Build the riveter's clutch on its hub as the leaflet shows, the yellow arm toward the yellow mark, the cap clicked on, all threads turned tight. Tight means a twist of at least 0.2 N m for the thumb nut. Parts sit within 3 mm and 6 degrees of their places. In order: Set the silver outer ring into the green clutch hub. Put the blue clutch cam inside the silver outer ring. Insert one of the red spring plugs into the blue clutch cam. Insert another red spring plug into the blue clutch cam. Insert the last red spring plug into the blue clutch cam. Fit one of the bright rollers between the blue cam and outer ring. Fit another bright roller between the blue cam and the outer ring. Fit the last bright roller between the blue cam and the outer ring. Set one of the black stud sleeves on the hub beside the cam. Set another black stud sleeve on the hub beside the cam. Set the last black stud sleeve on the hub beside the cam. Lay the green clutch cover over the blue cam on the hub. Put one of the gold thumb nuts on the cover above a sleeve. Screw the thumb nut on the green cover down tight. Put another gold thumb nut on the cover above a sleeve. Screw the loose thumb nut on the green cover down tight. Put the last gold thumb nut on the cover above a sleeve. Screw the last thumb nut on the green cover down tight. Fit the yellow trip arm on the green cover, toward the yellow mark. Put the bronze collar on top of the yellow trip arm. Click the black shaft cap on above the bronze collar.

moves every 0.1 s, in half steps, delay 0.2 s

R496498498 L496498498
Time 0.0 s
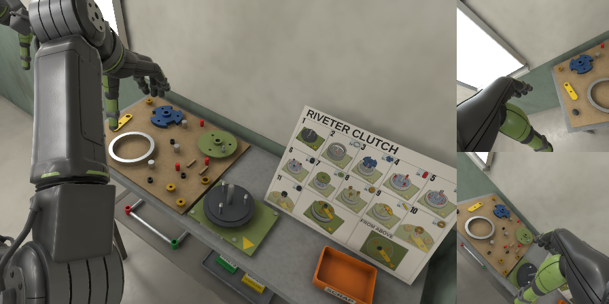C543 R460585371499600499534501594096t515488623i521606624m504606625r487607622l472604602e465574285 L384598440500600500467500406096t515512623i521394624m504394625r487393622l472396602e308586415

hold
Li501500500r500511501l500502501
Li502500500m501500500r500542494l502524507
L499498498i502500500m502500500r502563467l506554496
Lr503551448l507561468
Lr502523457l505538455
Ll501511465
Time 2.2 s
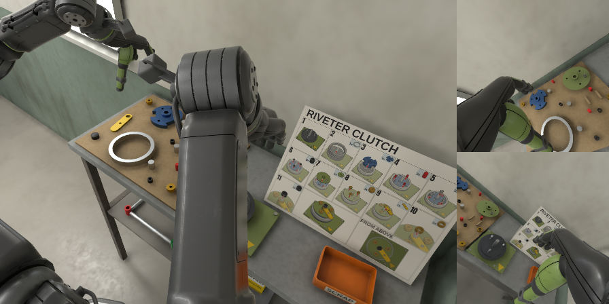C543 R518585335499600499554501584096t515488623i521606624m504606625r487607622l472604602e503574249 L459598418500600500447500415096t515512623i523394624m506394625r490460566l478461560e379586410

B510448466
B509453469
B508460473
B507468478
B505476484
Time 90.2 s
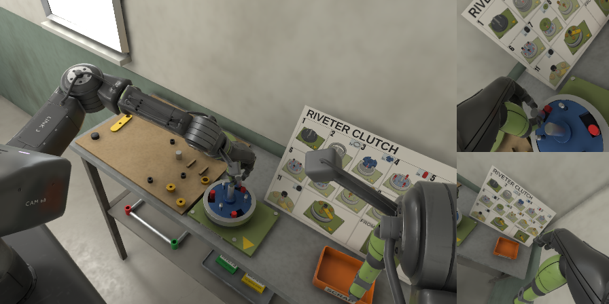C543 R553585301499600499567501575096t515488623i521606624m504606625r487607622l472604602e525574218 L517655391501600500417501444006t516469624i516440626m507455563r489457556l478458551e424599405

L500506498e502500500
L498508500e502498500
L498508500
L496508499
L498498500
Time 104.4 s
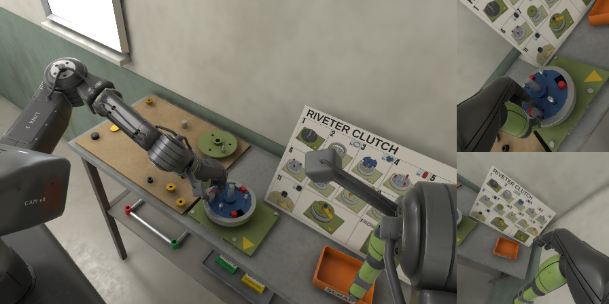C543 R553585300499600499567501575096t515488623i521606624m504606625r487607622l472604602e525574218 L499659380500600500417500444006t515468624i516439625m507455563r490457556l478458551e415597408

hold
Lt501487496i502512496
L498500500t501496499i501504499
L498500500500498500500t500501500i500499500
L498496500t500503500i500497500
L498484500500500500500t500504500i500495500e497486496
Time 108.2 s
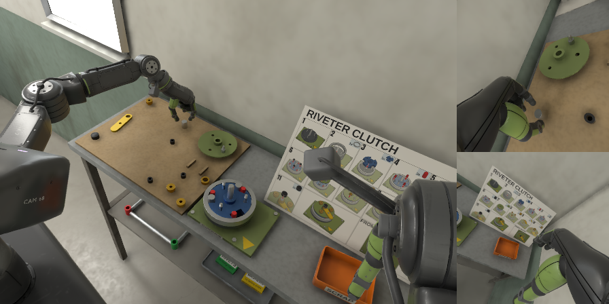C543 R553585301499600499567501575096t515488623i521606624m504606625r487607622l472604602e525574218 L471666467500600500402500482018t515476624i516430625m507456574r490460566l479461560e393617414

L498504498
L498502500
hold
hold
hold
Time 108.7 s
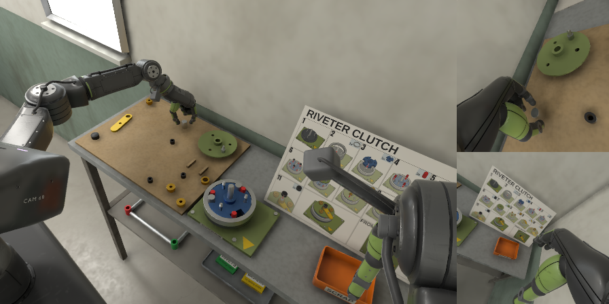C543 R553585301499600499567501575096t515488623i521606624m504606625r487607622l472604602e525574218 L471668467500600500402500481018t515476624i516430625m507456574r490460566l479461560e393618414

hold
hold
L497496496
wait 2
L500496498
hold
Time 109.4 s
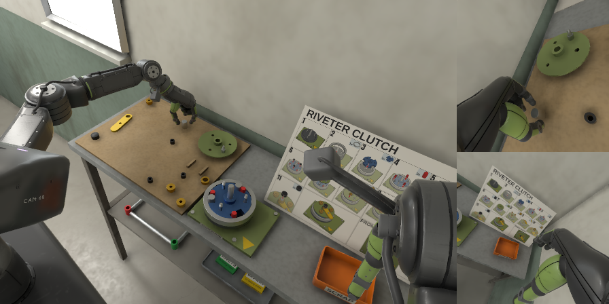C543 R553585301499600499567501575096t515488623i521606624m504606625r487607622l472604602e525574218 L471668467500600500402500482018t515476624i516430625m507456574r490460566l479461560e393618414

hold
Lt500496500i500504500
L500500500
Lt500496500i500505500
Lt500496500i500505500
Li500505500
Lt500496500i500505500
Lt500501500
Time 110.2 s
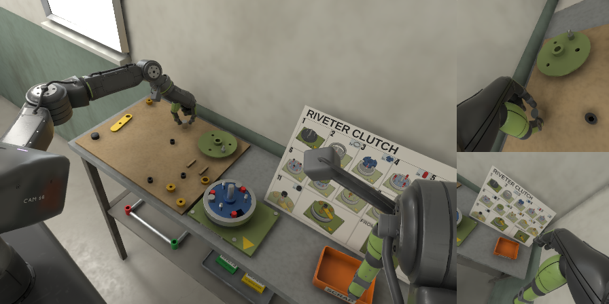C543 R553585301499600499567501575096t515488623i521606624m504606625r487607622l472604602e525574218 L471668467500600500402500482009t515470624i516437626m507456574r490460566l479461560e393618414

Lt500495499i500506498m500500499l500500499
L498498498t501489497i502511496m500500497r500500497l501500498
L498496498t501484495i502513495l501500497
L498482498t501484495m500500497r500500497
L501466494500502500500t501484495i502514495m500500497r500500497l501500497
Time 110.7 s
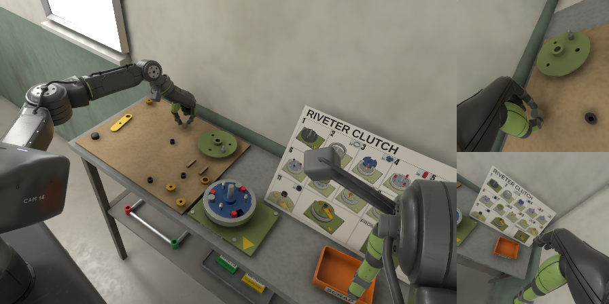C543 R553585301499600499567501575096t515488623i521606624m504606625r487607622l472604602e525574218 L471668467500600500402500482006t515469624i516440625m507456572r491460563l479461557e393618414

L512462471500506500500m500500497
L525464446500512500500i503515495m500500497r500500497l500500498
L534466428500514500500t502484495i503516495m500500497r499500497l500500498e491480498
L540470418500516500500m500500497l500500498e495478497
L543472413500516500500i502516494m500500497r500499498l500499498e502482498
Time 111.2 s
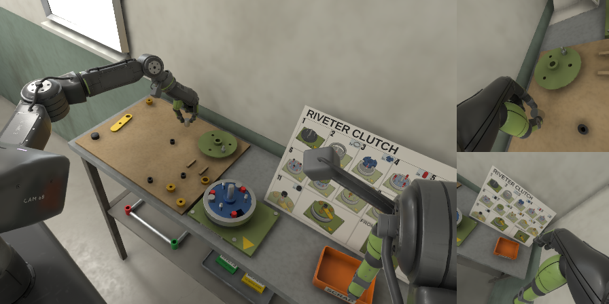C543 R553585301499600499567501575096t515488623i521606624m504606625r487607622l472604602e525574218 L476660457500600500401500489006t515469624i516440625m507456568r491460560l479461554e391614413

L543472411498516500500t502483495m500500497r500499498e508486498
L541472412498516498500e510482498
L541470412500516498500m500499498r500499499l500499499
L539472414500516500500
L541470414500516500500
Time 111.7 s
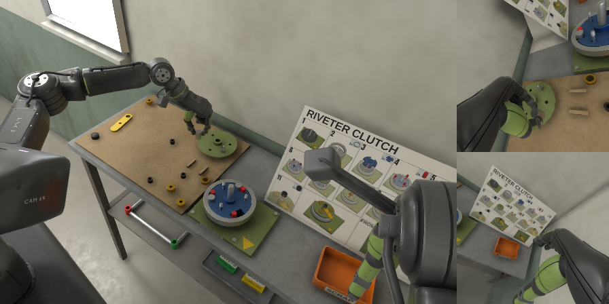C543 R553585301499600499567501575096t515488623i521606624m504606625r487607622l472604602e525574218 L488653433500600501400500504006t515469624i516440625m507456564r490459557l479460552e393609413

L541472414498514500500r499499499l500499499
L541472412498514500500e536476495
L539472414500514500500e537472492
L539470414500512500500e541476491
L539472414498512498500e545482491
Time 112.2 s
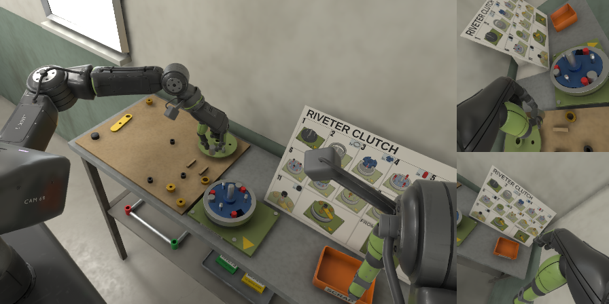C543 R553585301499600499567501575096t515488623i521606624m504606625r487607622l472604602e525574218 L500645409500600501402500518006t515469624i516440625m507455563r490458556l478458551e402603411

L539472414500512498500e546476486
L541472414500512500500
L541472414500512500500
L539476414500514498500
L538490417500514498500e555488478
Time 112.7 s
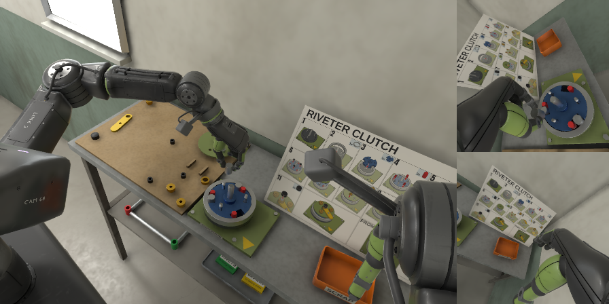C543 R553585300499600499567501575096t515488623i521606624m504606625r487607622l472604602e525574218 L513638383500600501405499531006t515469624i516440625m507455563r490458556l478458551e416597407

L529524433498516500500e548504484
L519556453498516500500e534526495
L508564478500512498500e521532502
L501552494500508498500
L496530501
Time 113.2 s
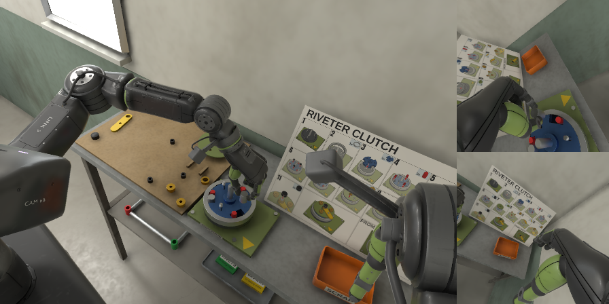C543 R553585300499600499567501575096t515488623i521606624m504606625r487607622l472604602e525574218 L519647369499600500410499543006t515469624i516440625m507455563r490458556l478458551e427600404

L496510501
hold
L498500498
hold
L496498501500502500500
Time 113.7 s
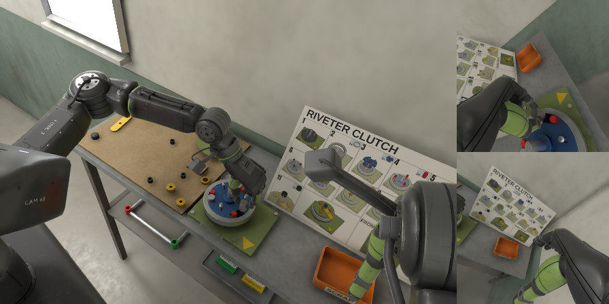C543 R553585300499600499567501575096t515488623i521606624m504606625r487607622l472604602e525574218 L519652369500600500410500544006t515469624i516440625m507455563r490458556l478458551e427603405

hold
L498496500
hold
L493498497
L489500498502500498500t503483494r500499500
L492504500
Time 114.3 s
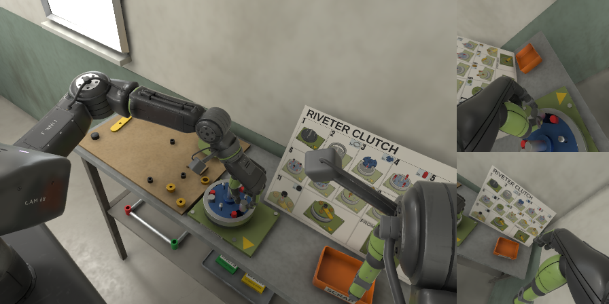C543 R553585300499600499567501575096t515488623i521606624m504606625r487607622l472604602e525574218 L519652369500600500411500545006t515469624i516440625m507455563r490458556l478458551e427603405

L494506499
L496508499
L496508499
L494508499
L494506499
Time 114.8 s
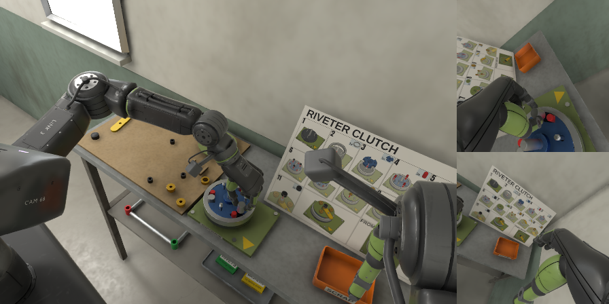C543 R553585301499600499567501575096t515488623i521606624m504606625r487607622l472604602e525574218 L518654369501600501411500545006t516468624i516440625m507455563r490457556l478458551e426604406

L496506499
L496508501
L496508501
L498508500
L498508498
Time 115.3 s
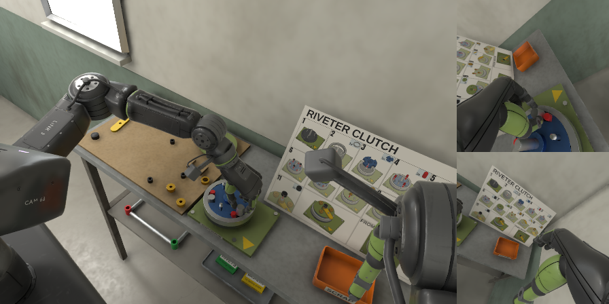C543 R553585300499600499567501575096t515488623i521606624m504606625r487607622l472604602e525574218 L518656369501600501411500545006t516468624i516439625m507455563r490457556l478458551e426605406

L498508498
L496506499
L496506499
hold
hold
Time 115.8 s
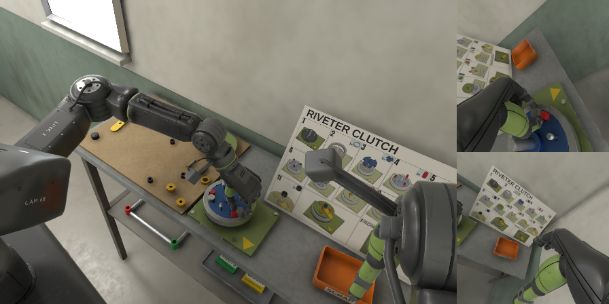C543 R553585301499600499567501575096t515488623i521606624m504606625r487607622l472604602e525574218 L518659369501600501411500545006t516468624i516439625m507455563r490457556l478458551e426607406

hold
L498498500t503487496i502514495
L498498500500498500500t501494498i501506498
Lt500501500i500499500
L498496498t500502500i500497500
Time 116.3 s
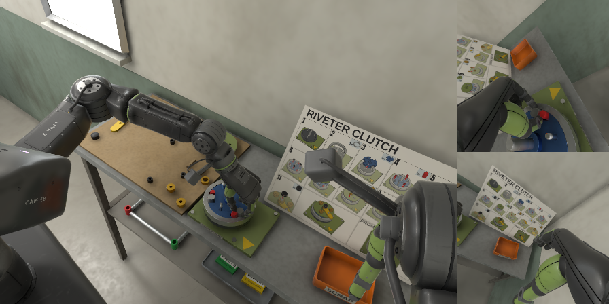C543 R553585300499600499567501575096t515488623i521606624m504606625r487607622l472604602e525574218 L518660369501600501410500544007t516469624i516439625m507455563r490457556l478458551e426607406

L498480498t500504500i500496500
L498460500i500497500e499480496
L498438500t500502500i500497500m500501502r500501501l500501501e498466492
L496426501500502500500i499498500m500501505r500501504e498468492
L498436500m500502507l500501504e498472492
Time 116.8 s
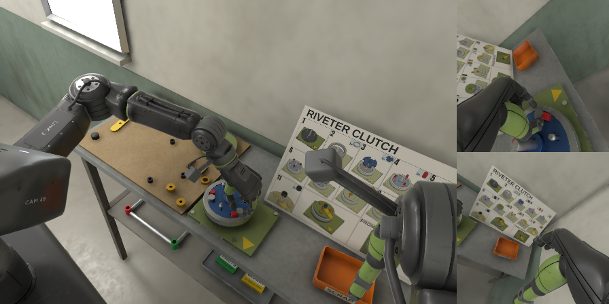C543 R553585301499600499567501575096t515488623i521606624m504606625r487607622l472604602e525574218 L518654369500600501410500544013t515473624i516435625m507455563r490457556l478458551e426602406

L498458500i499499500m499501507r500501507e501482494
L498480500l501501506
Lm500499503r500501505l501500503
Lm500500502r500500502l500500503
L496498499m500500502r500500501l500500502
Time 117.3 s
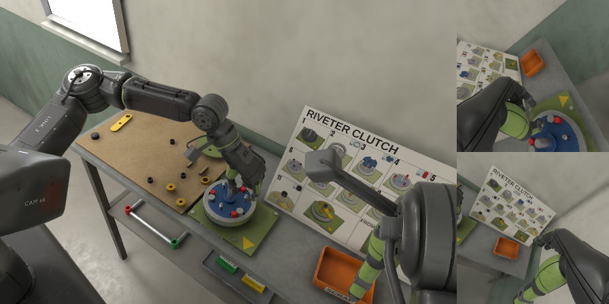C543 R553585300499600499567501575096t515488623i521606624m504606625r487607622l472604602e525574218 L518642369501600501411500545013t515473624i515432625m506457572r490459564l478460557e426598404

Lt500501501m500500502r500500501
Lt499505501i500494501m500500505
Lt499516502i501484502m499495522l501501501
L498498500t500528501i504472501m498473543
Lt501529499i508470498m498452545
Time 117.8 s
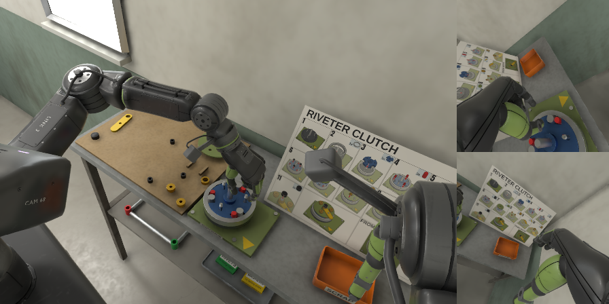C543 R553585300499600499567501575096t515488623i521606624m504606625r487607622l472604602e525574218 L518642369501600501411500545018t515476625i515429626m506457577r490460566l478460559e425598404

Lt501524497i506479497m501448527
Lt500513497i505490497m502463508
Lm502480500
hold
L494498501t500493501i500504500m500506499
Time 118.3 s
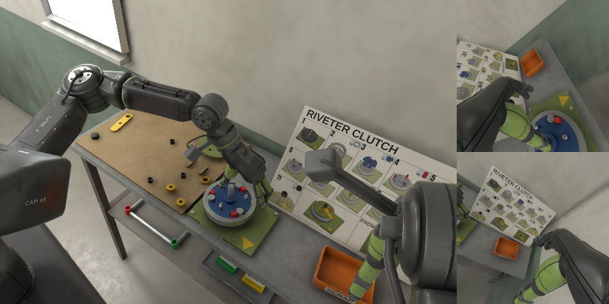C543 R553585300499600499567501575096t515488623i521606624m504606625r487607622l472604602e525574218 L518642369501600501411500545096t515511623i523397625m506399626r490460566l479461560e426598404

L484498512500502500500t500489502i500509500m500511500
L472498524500504500500t500485501m500512500
L454500542500508500500t500488500i500505498m500512500
L438500556500510500500t500490500i500507499m500512500
L428500566500512500500t500489500i500510500m500512500e427518523
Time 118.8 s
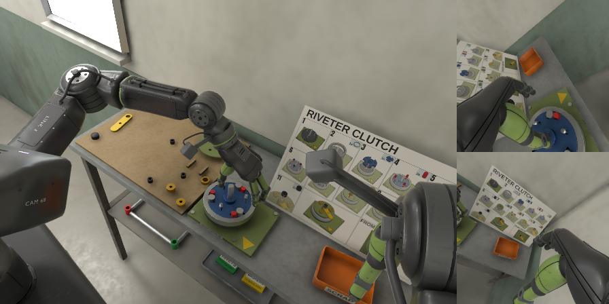C543 R553585300499600499567501575096t515488623i521606624m504606625r487607622l472604602e525574218 L514642373501600501412500547077t515499625i523408626m506406625r490460566l479461560e420601407

L421502572498514500500t500489500i500512500m500512500e426518519
L419502574498512500500t500490500i500511500m500512500
L421502574500510502500t500491500i500512500m500512500
L421504572500510502500t500491500i500512500m500505500
L423512569500510502500t500491500i500505500m500505500
